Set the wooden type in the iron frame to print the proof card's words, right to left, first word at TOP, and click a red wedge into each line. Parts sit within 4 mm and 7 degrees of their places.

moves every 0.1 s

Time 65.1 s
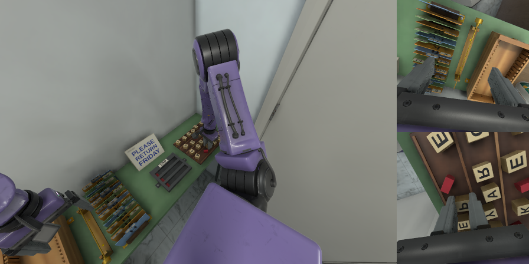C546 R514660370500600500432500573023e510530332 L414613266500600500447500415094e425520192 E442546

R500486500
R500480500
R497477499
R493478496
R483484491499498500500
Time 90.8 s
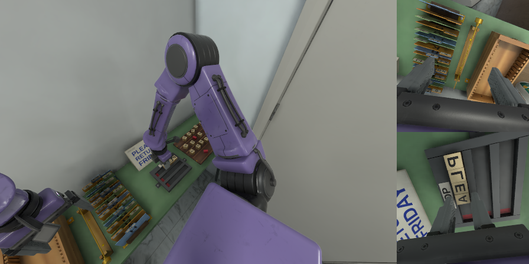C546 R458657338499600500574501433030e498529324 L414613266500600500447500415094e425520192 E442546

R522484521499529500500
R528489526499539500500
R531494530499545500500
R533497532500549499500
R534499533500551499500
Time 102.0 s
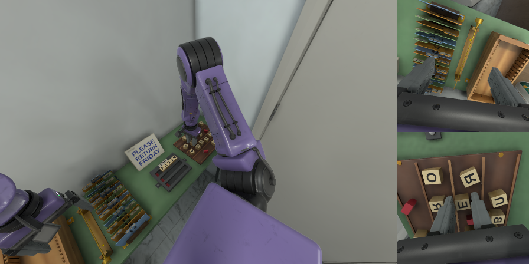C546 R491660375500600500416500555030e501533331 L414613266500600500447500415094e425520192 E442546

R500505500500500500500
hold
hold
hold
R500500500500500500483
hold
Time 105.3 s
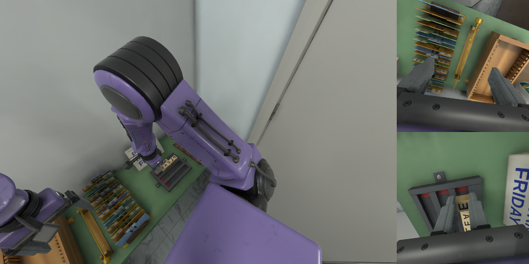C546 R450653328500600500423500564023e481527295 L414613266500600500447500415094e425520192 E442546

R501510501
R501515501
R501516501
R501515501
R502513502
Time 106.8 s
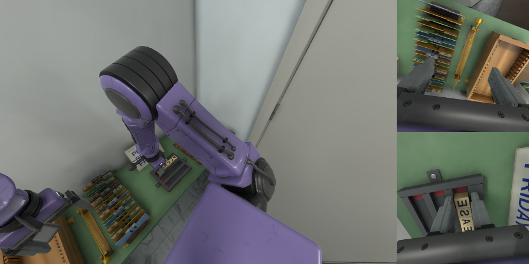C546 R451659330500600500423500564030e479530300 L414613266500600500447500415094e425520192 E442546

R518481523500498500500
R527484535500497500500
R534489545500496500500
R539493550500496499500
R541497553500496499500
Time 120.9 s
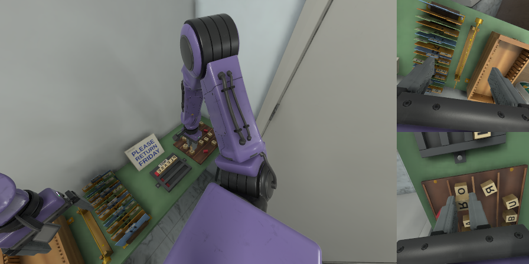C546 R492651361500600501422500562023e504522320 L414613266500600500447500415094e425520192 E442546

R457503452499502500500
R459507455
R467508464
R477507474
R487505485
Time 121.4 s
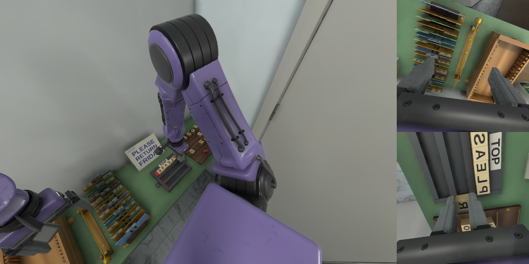C546 R476653343501600500423500563023e494522310 L414613266500600500447500415094e425520192 E442546

R493502493500501501500
hold
hold
R500500500
hold
R501502500
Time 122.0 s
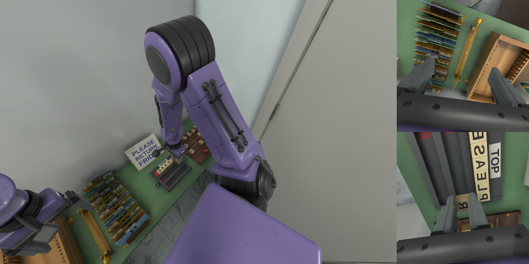C546 R474653341500600500423500564023e493523310 L414613266500600500447500415094e425520192 E442546

R501507500
R501511501
R500514501
R501514501
R501514502
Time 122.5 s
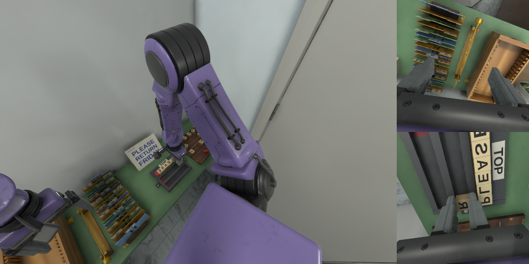C546 R474658342500600500423500564023e491525313 L414613266500600500447500415094e425520192 E442546

R503511502
R503508504500500500500
R503506504
hold
R501502502500500500510
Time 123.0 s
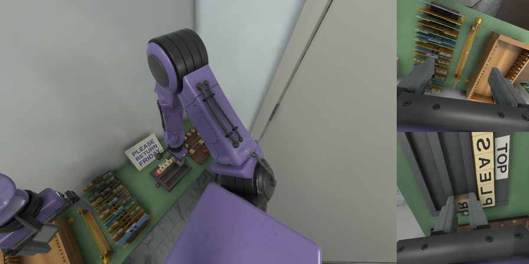C546 R475660343500600500423500564023e491527316 L414613266500600500447500415094e425520193 E442546

R501502502500500500507
hold
hold
R500497500
R500492499
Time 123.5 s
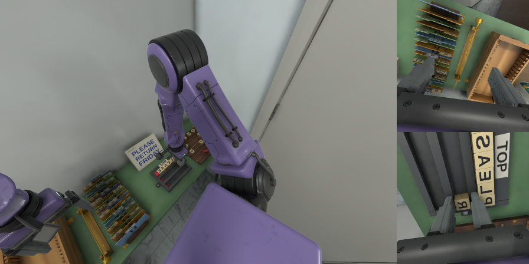C546 R475661343500600500423500564030e491528316 L414613266500600500447500415094e425520192 E442546

R503487502
R508483505e513488493
R518481512500501499500e519487498
R530483520500502499500e526488505
R542487528e530491513
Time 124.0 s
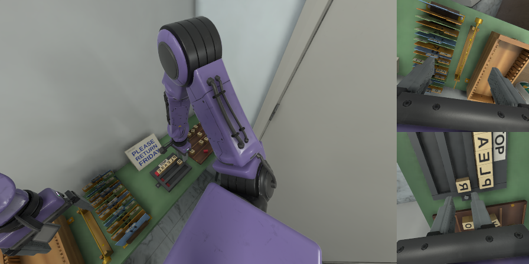C546 R481654347500600500424500565030e496523315 L414613266500600500447500415094e425520193 E442546

R550492534500502500500e532495519
R554496537500503500500e533499522
R556499538
R556500538500503500500
R557500538
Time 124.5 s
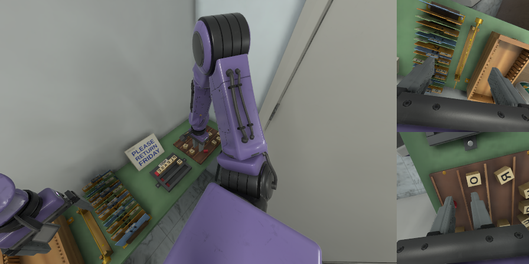C546 R503652362499600499426500568030e510522324 L414613266500600500447500415094e425520192 E442546

R556501537501503499500
R554503536
R546505531501502499500
R534505524
R522505515
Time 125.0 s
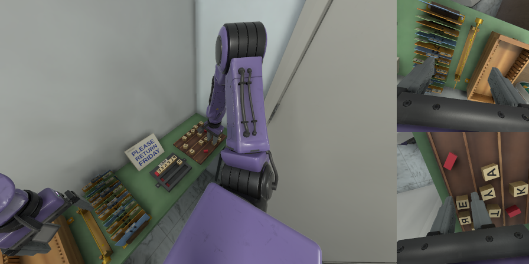C546 R521654374500600500428500569030e522526331 L414613266500600500447500415094e425520192 E442546

R511502508500501499500
hold
hold
R500500500
hold
R500501500
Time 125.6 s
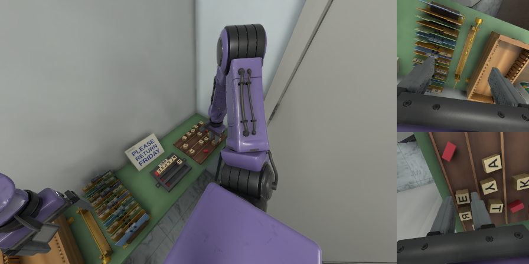C546 R523654376501600500429501570030e523527333 L414613266500600500447500415094e425520192 E442546

R500506500500501501500
R499511499
R499514499
R500514500
R500511500
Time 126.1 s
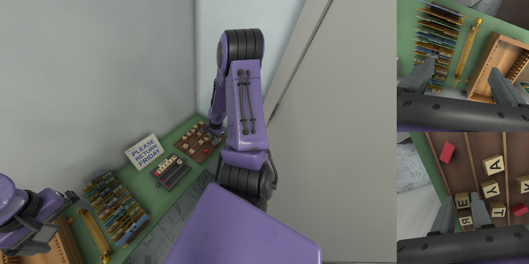C546 R523658376500600500429500571030e524529335 L414613266500600500447500415094e425520192 E442546

R500508500
R500505500
hold
hold
hold
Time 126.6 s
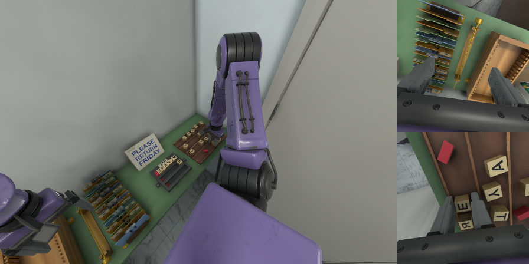C546 R523660376500600500429500571030e524531337 L414613266500600500447500415094e425520192 E442546

R500500500501500500483
hold
hold
hold
R500499500
R500495500
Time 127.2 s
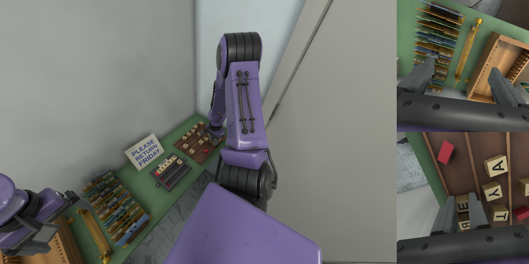C546 R523660376500600500429500571023e524531337 L414613266500600500447500415094e425520192 E442546

R500489499
R500482499
R499478499
R496478496
R489481492
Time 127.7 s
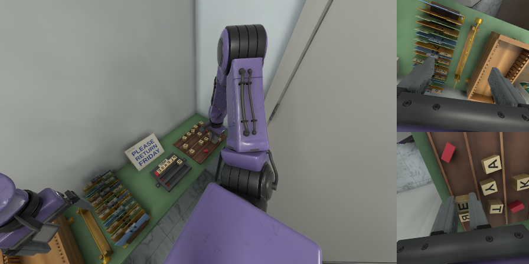C546 R523654375500600501429499571023e523526332 L414613266500600500447500415094e425520192 E442546

R478487484499499500500
R467492476499498500500
R457496469
R452498464500498500500
R449500462500498500500
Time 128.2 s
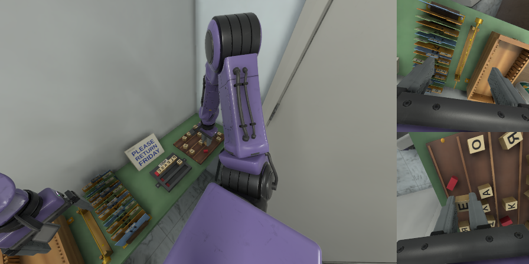C546 R510650366500600500428500569023e515522325 L414613266500600500447500415094e425520192 E442546

R449500461500497500500
R449500462
R449500462499497500500
R449500462
R449501462499497501500
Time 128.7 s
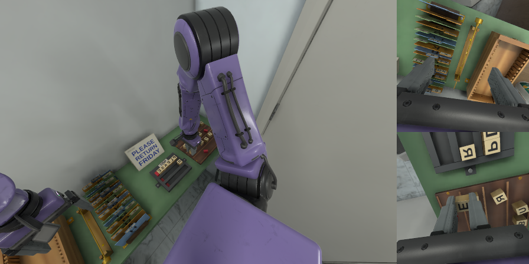C546 R489650351501600500425501567023e502520315 L414613266500600500447500415094e425520192 E442546

R450504463
R454507466500498501500e477504483
R463508473500498501500
R473507481
R485504489
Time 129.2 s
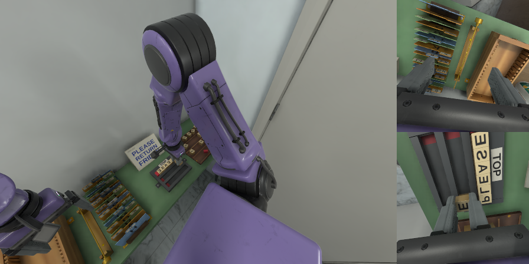C546 R472653339500600500424500564023e493522308 L414613266500600500447500415094e425520192 E442546

hold
hold
hold
hold
hold
R500505500
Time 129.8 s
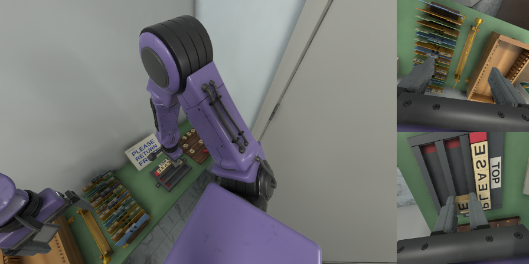C546 R471653337500600500423500564023e492522307 L414613266500600500447500415094e425520192 E442546

R500510500
R500514501
R500515501
R501514502
R502513502
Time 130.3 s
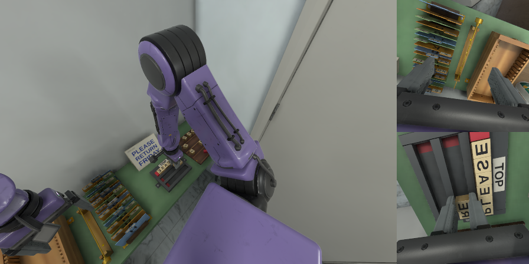C546 R471659338500600500423500564023e490525311 L414613266500600500447500415094e425520192 E442546

R503510503
R503507504
hold
R501502502500500500510
R500501501500500500507
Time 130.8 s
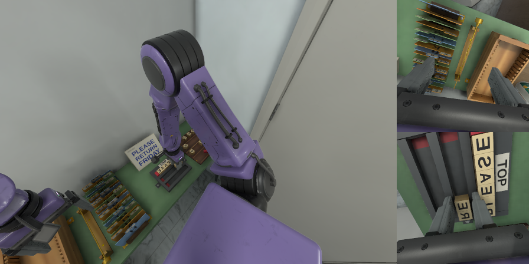C546 R472661339500600500423500564033e489527314 L414613266500600500447500415094e425520192 E442546

R501500501
R501496501
R501491501
R504485504
R509481510500501500500
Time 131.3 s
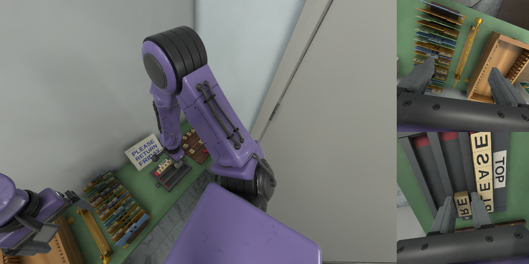C546 R472658340500600500423500564030e490526313 L414613266500600500447500415094e425520192 E442546

R520481522500503500500
R529484534500505500500
R537489544500506500500
R542493549500506499500
R545496552500506499500
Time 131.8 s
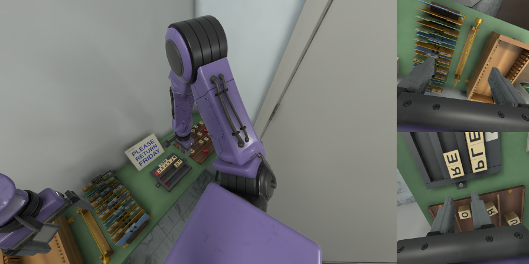C546 R485653354500600500428500569030e499523317 L414613266500600500447500415094e425520192 E442546

R545498553500506499500
R546500553500506500500
R546500552501505500500
R546500553501505500500
R546500552501506499500
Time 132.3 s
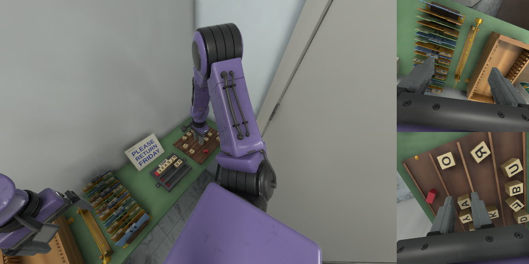C546 R503652376499600500433500575030e510527329 L414613266500600500447500415094e425520192 E442546

R544502550500506499500
R541504547500506499500
R532505537
R523505527501503500500
R513504515501502500500
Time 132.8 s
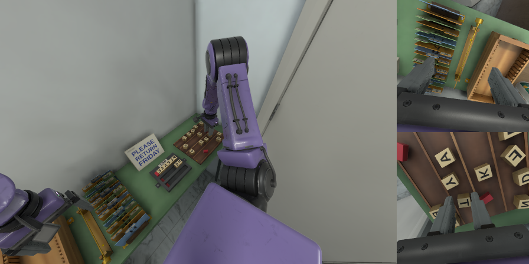C546 R517654391500600499438500579030e517533338 L414613266500600500447500415094e425520192 E442546

hold
hold
hold
hold
R500505500
R500510499
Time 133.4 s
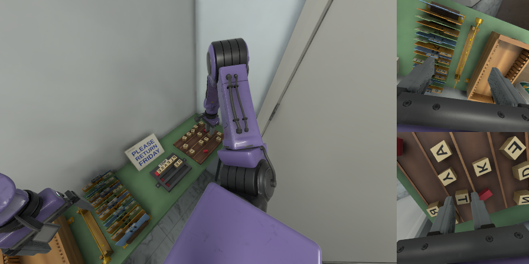C546 R518655393500600500439500579030e518534339 L414613266500600500447500415094e425520192 E442546

R499514499
R499514499
R500512500
R500508500
hold
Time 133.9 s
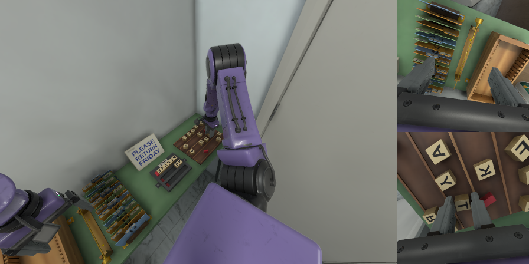C546 R518660392500600500439500579030e518538342 L414613266500600500447500415094e425520192 E442546

R500502500
hold
R500501500500500500483
hold
hold
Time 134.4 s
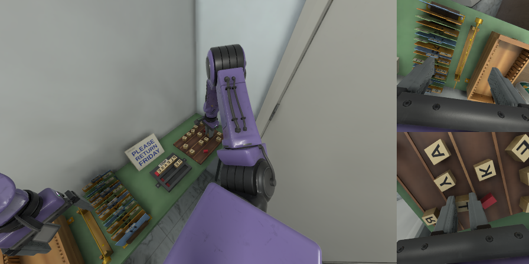C546 R518660393500600500439500579023e518538342 L414613266500600500447500415094e425520192 E442546

hold
R500499499
R500495499
R500489500
R500482500
R499477499
R496478495
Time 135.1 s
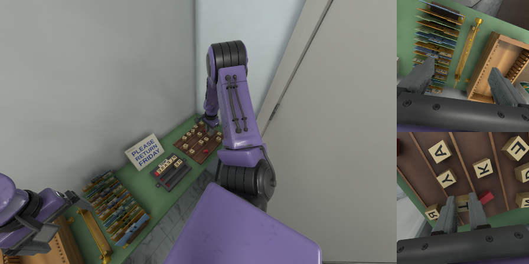C546 R518656392500600500439500579023e518535340 L414613266500600500447500415094e425520192 E442546

R491481489500499500500
R482487479500497500500
R473492468500496500500
R465496459500495500500
R460498453500495500500e481484476
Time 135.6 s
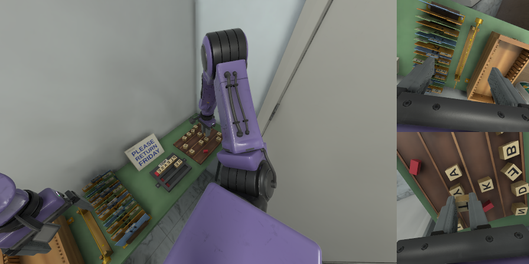C546 R510651384500600501436500577023e514528332 L414613266500600500447500415094e425520192 E442546

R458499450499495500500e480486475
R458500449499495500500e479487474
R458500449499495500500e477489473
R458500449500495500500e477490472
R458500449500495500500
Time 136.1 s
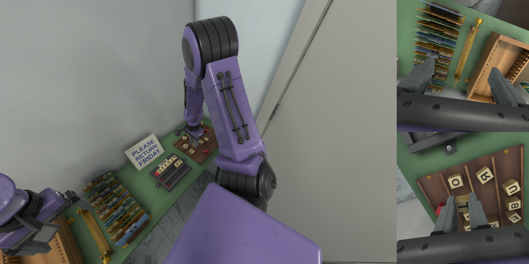C546 R495650366500600500432500573023e504523322 L414613266500600500447500415094e425520192 E442546

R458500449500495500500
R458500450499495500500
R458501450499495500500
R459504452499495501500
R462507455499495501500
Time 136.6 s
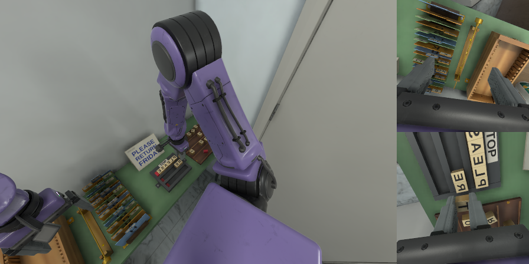C546 R476651344501600501426500567023e495521309 L414613266500600500447500415094e425520192 E442546

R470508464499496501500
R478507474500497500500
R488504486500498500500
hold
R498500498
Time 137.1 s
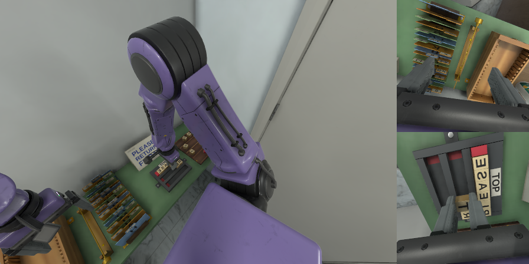C546 R468653334501600500423500564023e489523304 L414613266500600500447500415094e425520192 E442546

hold
hold
R500505500
R500510500
R500514500
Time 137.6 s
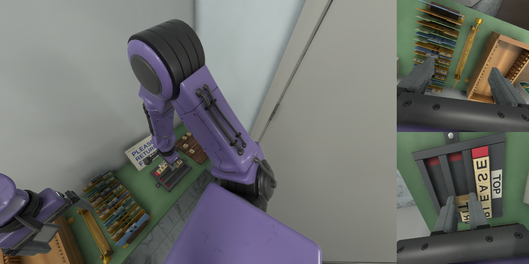C546 R467655334501600500423500564023e489523305 L414613266500600500447500415094e425520192 E442546

R500515501
R501514501500500501500
R502513502
R503510503
R503507504
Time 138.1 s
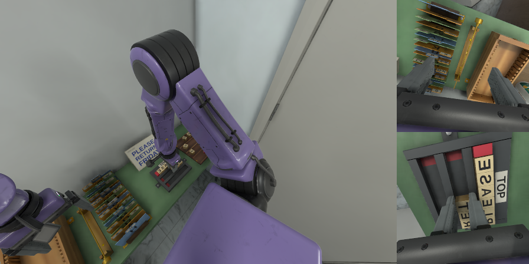C546 R468660334500600500423500564023e486527309 L414613266500600500447500415094e425520192 E442546

R502504504
R501502502500500500510
R500501501500500500507
hold
hold
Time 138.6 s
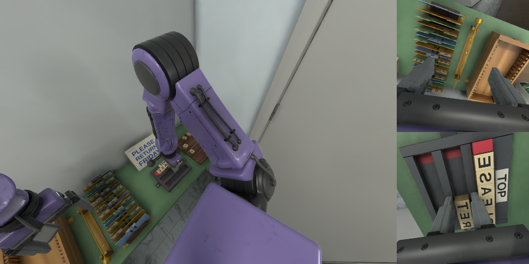C546 R468661335500600500423500564030e486528311 L414613266500600500447500415094e425520192 E442546

R500499500
R500495500
R501490501
R502485505500499500500
R503481512500498500500
R506482526500495500500
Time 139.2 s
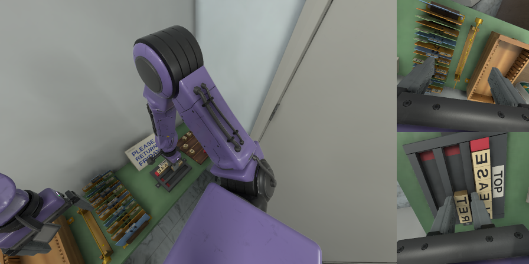C546 R469657336500600500423500563030e489525309 L414613266500600500447500415094e425520192 E442546

R508484539500493500500
R511489550500492500500
R512493556500491500500
R513497559500491499500
R514499560500491499500
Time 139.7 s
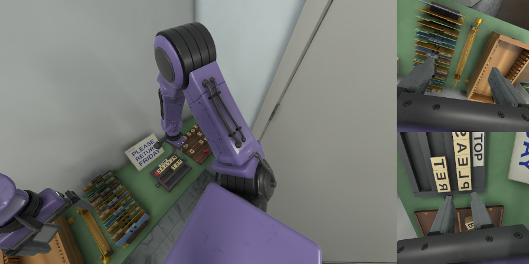C546 R473653355500600499416500555030e495526317 L414613266500600500447500415094e425520192 E442546

R514500561501491500500
R513500560501491500500
R513502558501491500500
R512504554501492500500
R510505543501493500500
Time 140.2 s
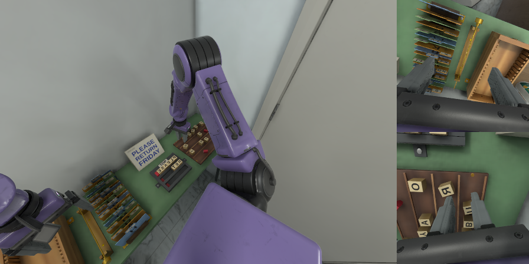C546 R477653376500600499411500545030e500533331 L414613266500600500447500415094e425520192 E442546

R507505530501495500500
R504503516
hold
R501500502
hold
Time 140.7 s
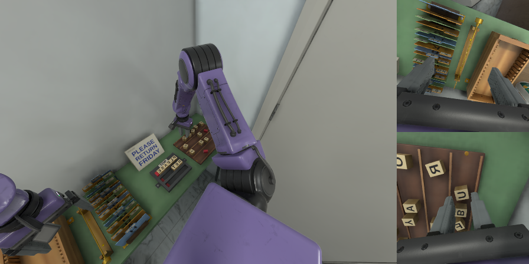C546 R480654387500600500408500540030e501536335 L414613266500600500447500415094e425520192 E442546

hold
hold
R499506500
R499511500
R499514500
R500514500
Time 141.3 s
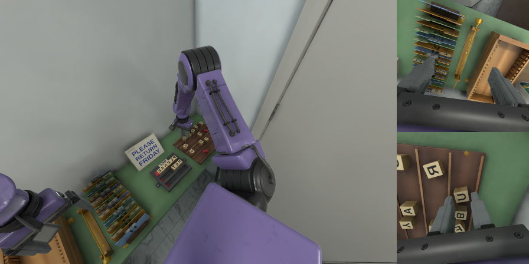C546 R480657387500600500408500540030e501538336 L414613266500600500447500415094e425520192 E442546

R500511500
R500508500
R500504500
R500503499500500500483
hold
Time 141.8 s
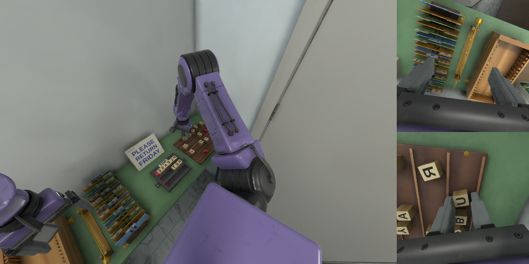C546 R480660387500600500408500540023e500540337 L414613266500600500447500415094e425520192 E442546

hold
hold
R500500500
R500496500
R501490500
R500482500
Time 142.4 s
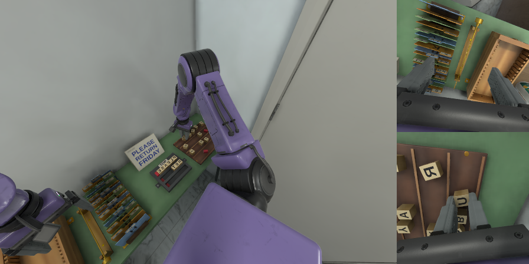C546 R480659386500600500408500540023e500539337 L414613266500600500447500415094e425520192 E442546

R500477499500499500500
R499477496500496500500
R498481492499491500500
R496487485499481499500
R494492478500471499500e511488493
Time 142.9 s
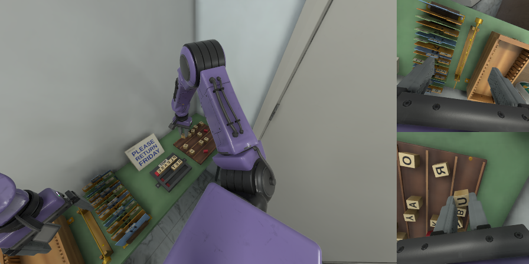C546 R479651384500600500404500528023e502534333 L414613266500600500447500415094e425520192 E442546

R492496472500462500500e513488494
R492498468500455500500
R491499466500451500500
R491500466500450500500
R490500465500449500500
